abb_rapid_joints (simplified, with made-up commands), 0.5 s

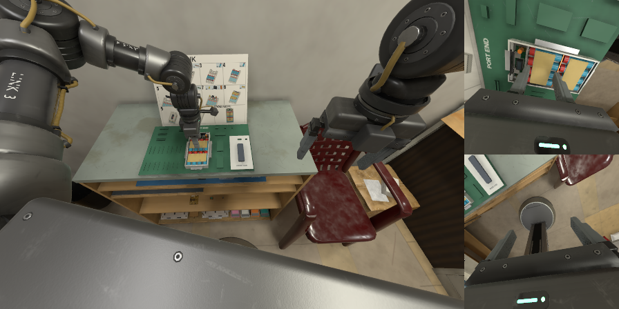R joints 152 21 -118 135 -46 39 -155, 337 -147 1171, 0 0 -100, 0 -100 0, 110. L joints 110 30 -126 108 -60 9 -91, 506 246 938, 0 0 -100, -97 -25 0, 46. Torso joints 746. Base. Camera 121 15 1431, 57 12 -81, 21 -98 0
T_ROB_R: MoveAbsJ [152.5,21.2,-118.0,135.3,-45.9,39.0,-154.8], v10, fine, tool0;
T_ROB_R: g_MoveTo 110.0;
T_ROB_L: MoveAbsJ [110.0,29.9,-126.0,108.3,-60.4,8.8,-90.5], v10, fine, tool0;
T_ROB_L: g_MoveTo 46.4;
Set_torso [745.8];
Set_base [0.0,0.0,0.0];

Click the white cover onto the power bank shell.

T_ROB_R: MoveAbsJ [152.5,21.3,-118.0,135.3,-45.9,38.9,-154.8], v10, fine, tool0;
T_ROB_L: MoveAbsJ [109.3,28.4,-124.6,107.8,-61.1,8.8,-83.0], v20, fine, tool0;
T_ROB_L: g_MoveTo 35.4;
